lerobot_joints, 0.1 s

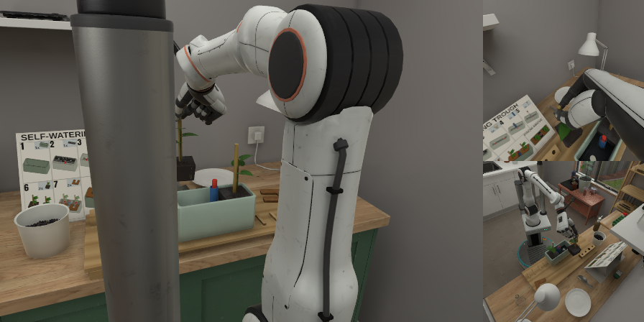R joints -21 -6 105 -37 34 86, 674 221 365, 45 56 -70, 78 -63 0, 0, tips 21 51 176, 23 78 178, 9 63 90, -14 60 80, -31 59 73. Torso joints 527. Base. Camera -253 102 579, 93 -6 -35, -5 -100 5
{"j1.pos": -21.1, "j2.pos": -5.9, "j3.pos": 105.2, "j4.pos": -37.4, "j5.pos": 33.7, "j6.pos": 86.1, "grip.pos": 0, "thumb_x.pos": 20.8, "thumb_y.pos": 51.1, "thumb_z.pos": 176.4, "index_x.pos": 23.0, "index_y.pos": 77.6, "index_z.pos": 178.2, "middle_x.pos": 9.1, "middle_y.pos": 63.2, "middle_z.pos": 89.5, "ring_x.pos": -14.4, "ring_y.pos": 59.8, "ring_z.pos": 79.9, "little_x.pos": -30.9, "little_y.pos": 59.2, "little_z.pos": 72.6, "t1.pos": 526.8, "forward.pos": 0.0, "left.pos": 0.0, "turn_left.pos": 0.0}

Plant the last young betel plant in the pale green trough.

{"j1.pos": -16.5, "j2.pos": -7.0, "j3.pos": 105.2, "j4.pos": -15.9, "j5.pos": 30.4, "j6.pos": 61.8, "grip.pos": 0, "thumb_x.pos": 22.2, "thumb_y.pos": 62.4, "thumb_z.pos": 172.8, "index_x.pos": 24.8, "index_y.pos": 66.1, "index_z.pos": 174.2, "middle_x.pos": 9.0, "middle_y.pos": 62.6, "middle_z.pos": 89.8, "ring_x.pos": -14.8, "ring_y.pos": 60.2, "ring_z.pos": 79.5, "little_x.pos": -30.0, "little_y.pos": 58.9, "little_z.pos": 73.1, "t1.pos": 526.8, "forward.pos": 0.1, "left.pos": -0.1, "turn_left.pos": 0.0}
